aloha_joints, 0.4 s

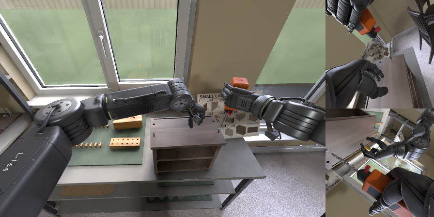R joints 82 84 -81 134 28 -31 -21, 530 -258 1207, 94 -25 -21, 24 97 -6, 39, tips 6 2 106, 18 62 109, 3 45 101, -10 45 98, -26 66 93. L joints 86 7 -86 85 70 -59 27, 516 -146 1077, 0 0 -100, -57 82 0, 22, tips 12 -22 105, 20 -57 105, 5 -57 105, -8 -34 55, -18 -33 50. Torso joints 800. Base. Head -2 40. Camera 139 -6 1479, 76 -2 -64, -3 -100 0
[1.501, 0.130, -1.496, 1.491, 1.222, -1.037, 0.463, 0.28, 0.012, -0.022, 0.105, 0.020, -0.057, 0.105, 0.005, -0.057, 0.105, -0.008, -0.034, 0.055, -0.018, -0.033, 0.050, 1.438, 1.459, -1.406, 2.344, 0.494, -0.538, -0.361, 0.48, 0.006, 0.002, 0.106, 0.018, 0.062, 0.109, 0.003, 0.045, 0.101, -0.010, 0.045, 0.098, -0.026, 0.066, 0.093, 0.800, 0.000, 0.000, 0.000, -0.034, 0.697]

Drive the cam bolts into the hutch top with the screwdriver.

[1.501, 0.130, -1.497, 1.492, 1.221, -1.037, 0.464, 0.28, 0.012, -0.022, 0.105, 0.020, -0.057, 0.105, 0.005, -0.056, 0.105, -0.008, -0.034, 0.055, -0.017, -0.033, 0.050, 1.393, 1.401, -1.415, 2.396, 0.316, -0.656, -0.331, 0.30, 0.004, 0.021, 0.107, 0.017, 0.041, 0.105, 0.004, 0.034, 0.094, -0.009, 0.035, 0.093, -0.026, 0.064, 0.093, 0.800, 0.000, 0.000, 0.000, -0.037, 0.697]
